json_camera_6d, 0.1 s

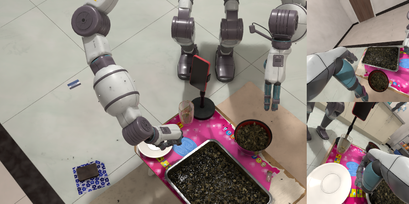R 68 173 1949, 11 57 82, 93 -35 12, 0, tips 24 49 133, 28 64 134, 9 56 78. L 407 -43 1736, 6 57 82, 11 -82 56, 119, tips 21 14 152, 30 -130 154, 6 -130 154. Camera 2084, -6 -57 -82
{"right": {"position": [0.068, 0.173, 1.949], "rotation": [-0.349, -0.748, 0.565, 0.931, -0.346, 0.117], "gripper": 0.000, "thumb": [0.024, 0.049, 0.133], "index": [0.028, 0.064, 0.134], "middle": [0.009, 0.056, 0.078]}, "left": {"position": [0.407, -0.043, 1.736], "rotation": [-0.992, -0.053, 0.115, 0.109, -0.821, 0.561], "gripper": 0.119, "thumb": [0.021, 0.014, 0.152], "index": [0.030, -0.130, 0.154], "middle": [0.006, -0.130, 0.154]}}

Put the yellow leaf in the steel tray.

{"right": {"position": [0.100, 0.207, 1.922], "rotation": [-0.241, -0.782, 0.575, 0.966, -0.252, 0.063], "gripper": 0.000, "thumb": [0.025, 0.055, 0.130], "index": [0.029, 0.060, 0.132], "middle": [0.009, 0.056, 0.078]}, "left": {"position": [0.407, -0.043, 1.736], "rotation": [-0.992, -0.053, 0.114, 0.109, -0.821, 0.561], "gripper": 0.119, "thumb": [0.021, 0.014, 0.152], "index": [0.030, -0.130, 0.154], "middle": [0.006, -0.130, 0.154]}}
